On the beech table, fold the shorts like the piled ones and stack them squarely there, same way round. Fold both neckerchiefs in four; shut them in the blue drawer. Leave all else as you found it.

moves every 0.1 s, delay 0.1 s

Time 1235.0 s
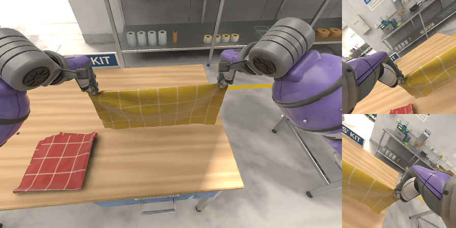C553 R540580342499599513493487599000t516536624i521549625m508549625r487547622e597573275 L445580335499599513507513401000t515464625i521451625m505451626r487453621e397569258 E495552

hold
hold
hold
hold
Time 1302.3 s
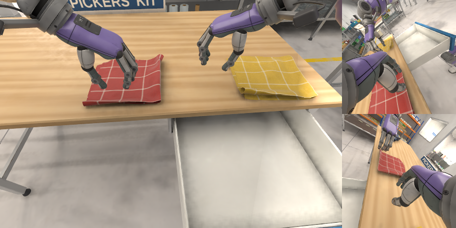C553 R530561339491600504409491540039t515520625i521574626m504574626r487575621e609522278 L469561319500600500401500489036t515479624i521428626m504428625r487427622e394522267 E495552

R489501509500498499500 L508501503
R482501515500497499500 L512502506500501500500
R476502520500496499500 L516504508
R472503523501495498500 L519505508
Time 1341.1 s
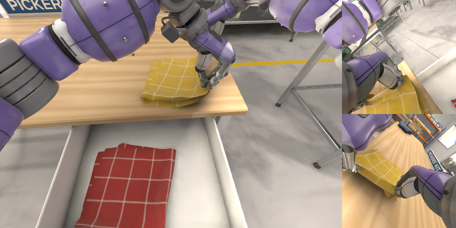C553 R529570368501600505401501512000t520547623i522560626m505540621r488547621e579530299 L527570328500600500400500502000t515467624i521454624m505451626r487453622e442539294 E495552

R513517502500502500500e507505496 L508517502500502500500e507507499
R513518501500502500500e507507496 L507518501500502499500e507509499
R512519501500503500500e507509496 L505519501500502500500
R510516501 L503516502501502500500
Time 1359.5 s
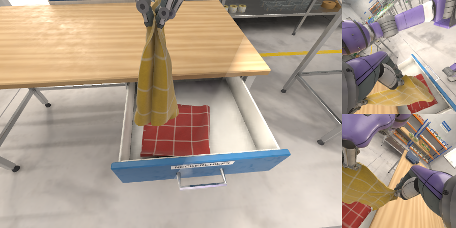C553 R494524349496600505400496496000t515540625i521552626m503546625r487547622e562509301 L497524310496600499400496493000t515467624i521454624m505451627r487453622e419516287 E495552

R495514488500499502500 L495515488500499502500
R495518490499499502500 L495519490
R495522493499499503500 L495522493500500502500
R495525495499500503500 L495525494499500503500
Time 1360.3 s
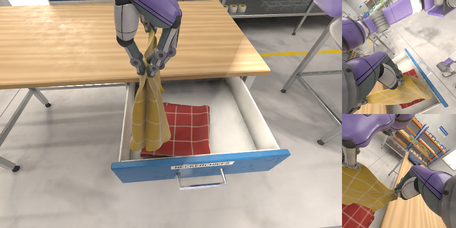C553 R490541343490599505401490494000t515540625i521552626m503546625r487547622e571522301 L493541303490599499401490492000t515467624i521454624m505451627r487453622e412525283 E495552

R498527499500500503500 L498526500500500503500e495509497
R499526500499500504500 L499526499499500503500
R503524500499500504500 L502524500499500503500
R509523501500500503500 L508523501500500503500
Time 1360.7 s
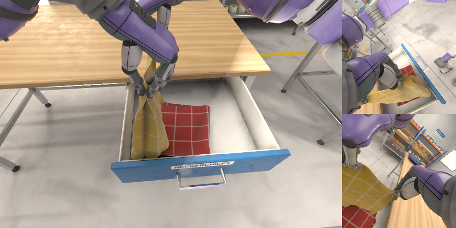C553 R489552342485599504401485494000t515540625i521552626m503546625r487547622e574530300 L492552302485599499401485492000t515467624i521454624m505451627r487453622e410529282 E495552

R515521502500500503500 L515521501500500504500
R519518502500500503500 L520519501500500504500
R523515502500500503500e520509490 L523515502500500503500
R524511501500500503500 L524511502500500502500
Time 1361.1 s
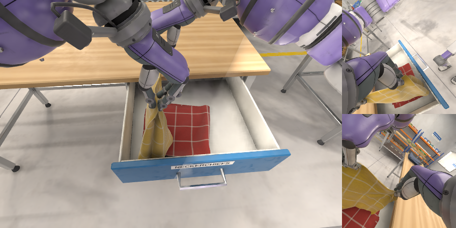C553 R494561343480598504402481494000t515540625i521552626m503546625r487547622e580537298 L497561303480598498402480492000t515467624i521454624m505451627r487453622e416532285 E495552

R525511501499500503500 L525510501500500503500
R526511502499500503500 L525511502500500503500
R524512502 L524512502500500502500
R523513502500500502500 L523514501
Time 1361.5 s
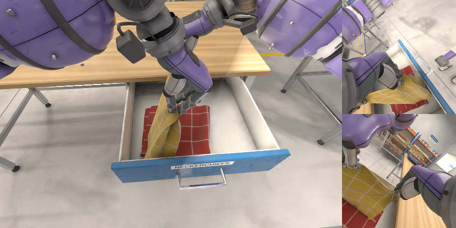C553 R503566343477597504403477494000t515540625i521551626m503546625r487547622e587541293 L506565303477597498403477492000t515467624i521454624m505451627r487453622e426533290 E495552

R521515502 L521515501500500501500
R519516501500500501500 L520515501
R517515501500500501500 L517515501500500501500e516502504
R515514501 L514514501500500501500
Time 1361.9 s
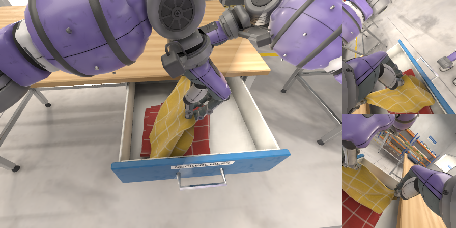C553 R513572344474596504404474494000t515540625i521551626m503546624r487547622e592545289 L516572304474597497404474493000t515467624i521454624m505451627r487453622e435536293 E495552

R513513501500500501500 L512513501501500501500
R510511500 L511511500
R507509500 L508509500
R506507500e503500498 L506507500500500500500
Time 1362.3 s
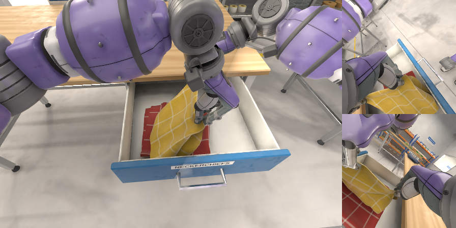C553 R519578344473596504404473494000t515540625i521551626m503546624r487547622e595547287 L522578304473596498404473493000t515467624i521454624m505451627r487453622e440537294 E495552

R503504501e502498499 L503504501
hold
hold
hold
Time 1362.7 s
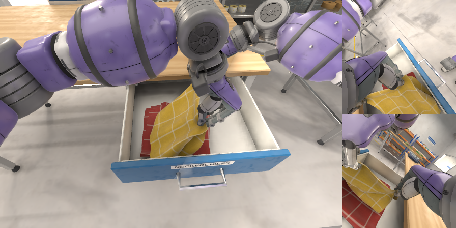C553 R520580344473596504404473494000t515540625i521551626m503546624r487547622e596547286 L523580305473596498404473492000t515467624i521454624m505451627r487453622e441538294 E495552

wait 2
R503501500 L503501500
R507503500 L506503500
R511506501 L510506500
R513508501 L514508501500500499500
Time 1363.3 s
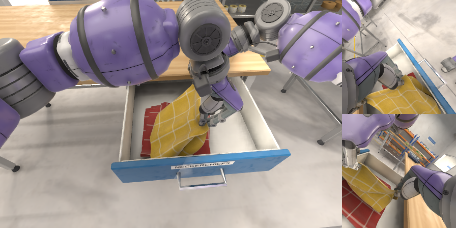C553 R522580344473596504404473494000t515540625i521551626m503546624r487547622e596547286 L525580305473596498404473493000t515467624i521453624m505451627r487453622e442538294 E495552

R516510501500500499500 L516509502
R518512501500500498500 L518511501500500499500
R519512502 L519513501501500498500
R518513502500500499500 L518514501
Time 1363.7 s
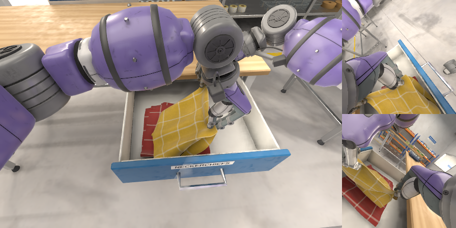C553 R528584345474596504404474495000t515540625i521551626m503546624r487547622e598548284 L531584305474596498404474493000t515467624i521453624m505451627r487453622e448540294 E495552

R517514501500500498500 L517514501500500498500
R517515501500500498500 L517515501500500498500
R516515501500500498500 L516515502500500498500
R516517501500500498500 L515516501501500498500e511506498
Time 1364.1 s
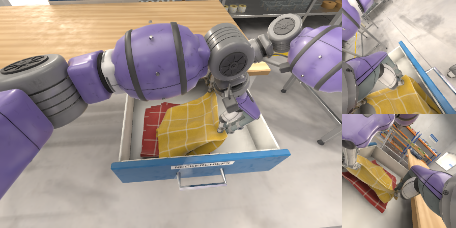C553 R535590346476597504403476494000t515540625i521551626m503546625r487547622e600550282 L539590306476597498403476493000t515467624i521454624m505451627r487453622e454544294 E495552

R515517501500500497500 L515517501501500498500e510502499
R514518501 L514518501500500497500e509503499
R513518501500500498500 L513518501500500497500
R512518501500500497500 L512518501
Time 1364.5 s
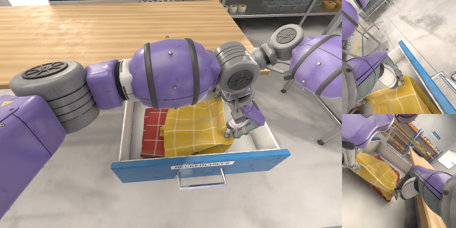C553 R542597346479598504402479494000t515540625i521551626m503546625r487547622e600552281 L545597306479598498402479493000t514467624i521453624m505451627r487453622e459546293 E495552

R511519501 L511519500501500497500
R510520501500500497500e499502500 L510520501501500497500
R508518501500500497500 L508518501500500497500
R506515501501500497500 L507515501500500497500
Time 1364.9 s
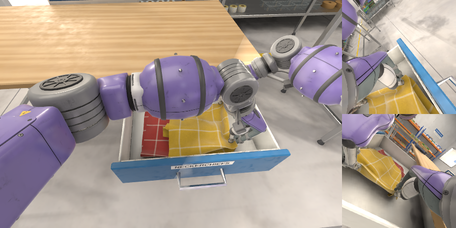C553 R547605346483598504402483495000t515540625i521552626m503546625r487547622e600553280 L550605307483599499402483492000t515467624i521453624m505451627r487453622e462551292 E495552

R504512500 L505512500
R503509500500500499500 L503508500
R502505500500500499500 L502505500500500499500
hold
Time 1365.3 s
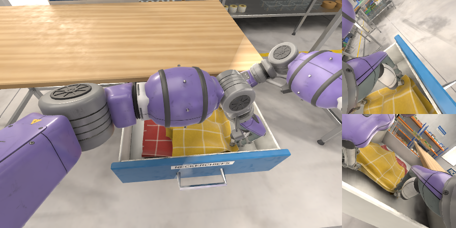C553 R549611347485599505401486494000t515540625i521552626m503546625r487547622e599554280 L552610307485599499401485493000t515467624i521453624m505451627r487453622e464554290 E495552

hold
hold
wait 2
R500499501
hold
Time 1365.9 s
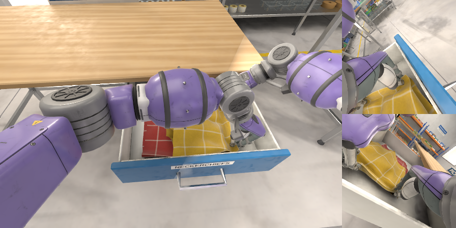C553 R549611346486599505401486494000t515540625i521552626m503546625r487547622e599555280 L552611307486599499401486492000t515467624i521453624m505451627r487453622e463555290 E495552

hold
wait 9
R499496500 L498496500
R497492500 L496492500
R494488500 L494487500
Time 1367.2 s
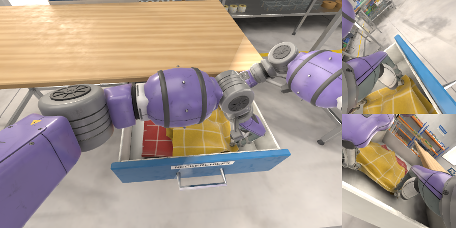C553 R549610347486599505401486494000t515540625i521552626m503546625r487547622e599554280 L552610307486599499401486492000t515467624i521454624m505451627r487453622e463555290 E495552

R492485500500499501500 L493485499500500501500
R491481500 L491482499
R489479499500500501500 L489479499
R487476499 L487475499500500501500
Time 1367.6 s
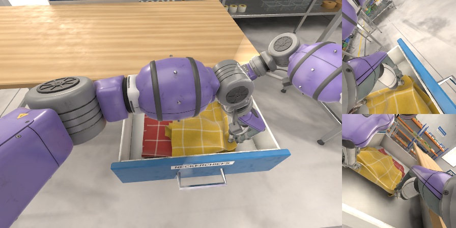C553 R546603347485599505401485494000t515540625i521552626m503546625r487547622e600552281 L548603307485599499401485492000t515467624i521454624m505451627r487453622e460552291 E495552

R486473499499500501500e501489504 L485473499e487483505
R484471499e500487505 L484472499e485482505
R483471499500500500500 L483472500
R482472499 L482471499499500500500
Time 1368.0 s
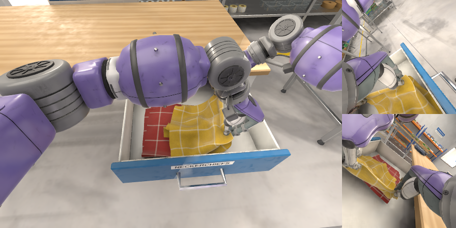C553 R539591346484599504401485494000t515540625i521552626m503546625r487547622e600548282 L542592306485599499401485492000t515467624i521454624m505451627r487453622e454545294 E495552

R481471499 L481471499
R481472499 L482472499
R481472499500500499500 L482472499500500499500
R482472499 L482472499
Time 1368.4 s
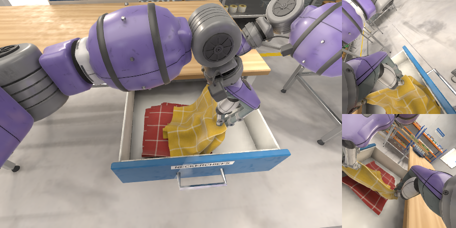C553 R531579346485599504401485494000t515540625i521552626m503546625r487547622e599544285 L534580306485599499401485492000t515467624i521454624m505451627r487453622e446540294 E495552

R482471499 L482471499
R483471499500500499500e492485509 L483471499500500499500
R483470499e491483510 L483470499
R482471499500500498500 L483471499499500499500
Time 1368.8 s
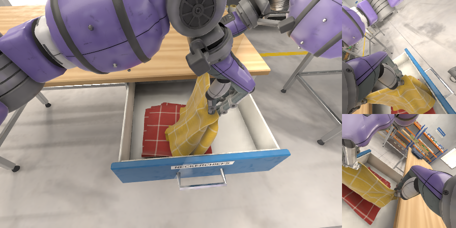C553 R524567345487599505401487494000t515540625i521552626m503546625r487547622e595539289 L527567306487599500401487492000t515467624i521454624m505451627r487453622e439535294 E495552

R482470500 L483470500499500498500e483484497
R483468500500500498500 L483469500500500498500
R485469500 L485469500500500498500
R487469501500500498500 L487469501
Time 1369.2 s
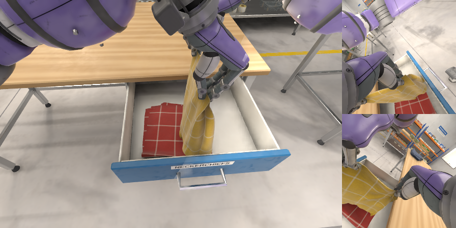C553 R517554345490599505401490494000t515540625i521552626m503546625r487547622e590533293 L520554305490599499401490492000t515467624i521454624m505451627r487453622e433528293 E495552

R489469502 L489469502500500499500
R490468502500500498500 L490468502500500498500
R491468502500500498500 L491468502500500498500
R492468502501500498500e485477506 L492468503500500498500
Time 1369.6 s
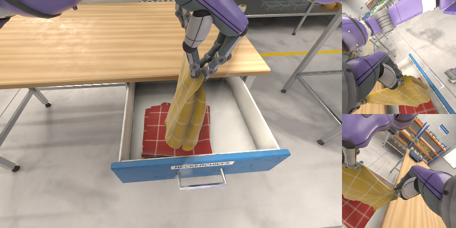C553 R512541346492600504400492494000t515540625i521552626m503546625r487547622e584525297 L515541306493600499401493492000t515467624i521454624m505451627r487453622e430523292 E495552

R493469502501500498500e486477504 L493469502
R494471502e486480503 L494471502500500499500
R495474502500500499500e486482503 L495474502
R496478502500500499500e488484502 L497479502500500499500
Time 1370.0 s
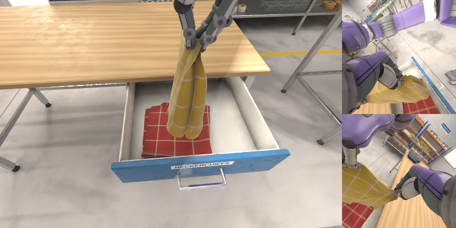C553 R510529347494600505400495494000t515540625i521552626m503546625r487547622e577517299 L513529307495600499400495492000t515467624i521454624m505451627r487453622e429517291 E495552

R498483502e488486502 L498482502500500499500
R498485502500500499500 L498485502500500499500
R499489501 L499489501500500499500
R499494500 L500494500
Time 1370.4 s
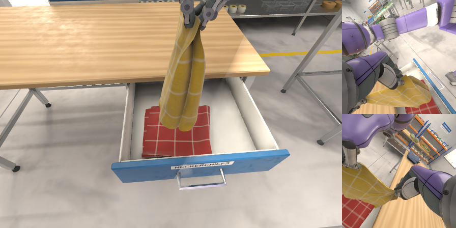C553 R509522348496600505400496494000t515540625i521552626m503546625r487547622e573511299 L512522308496600499400496492000t515467624i521454624m505451627r487453622e430513291 E495552

hold
hold
hold
hold
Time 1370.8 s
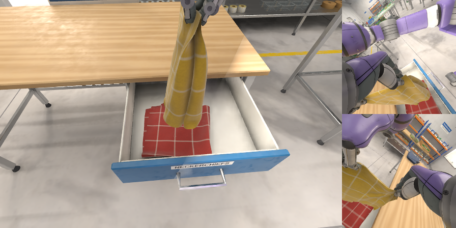C553 R509521348496600505400496494000t515540625i521552626m503546625r487547622e572510299 L512521308496600499400496492000t515467624i521454624m505451627r487453622e430512291 E495552

hold
hold
hold
hold
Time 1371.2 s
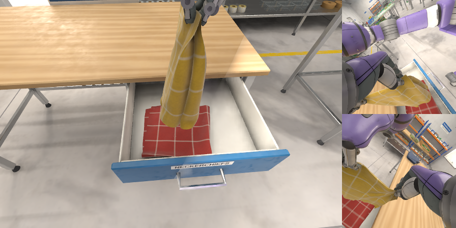C553 R509521348496600505400496494000t515540625i521552626m503546625r487547622e572510299 L512521308496600499400496492000t515467624i521454624m505451627r487453622e430512291 E495552

hold
hold
hold
hold
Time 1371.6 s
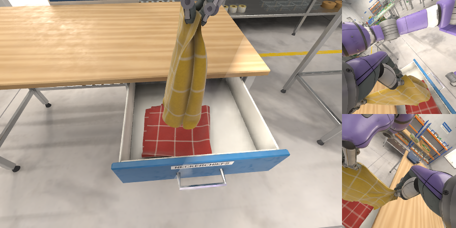C553 R509521348496600505400496494000t515540625i521552626m503546625r487547622e572510299 L512521308496600499400496492000t515467624i521454624m505451627r487453622e430512291 E495552

hold
hold
hold
hold
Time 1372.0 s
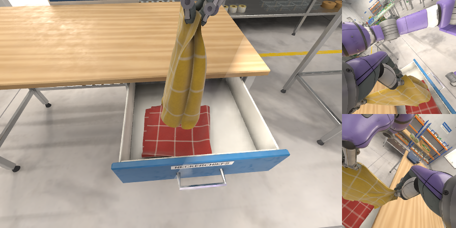C553 R509521348496600505400496494000t515540625i521552626m503546625r487547622e572510299 L512521308496600499400496492000t515467624i521454624m505451627r487453622e430512291 E495552

hold
hold
Rt505536480i497477488m502492495r500502500
Rt502517492i499492496m501504499r500508500
Rt500493499i499511500m499520502r499518500
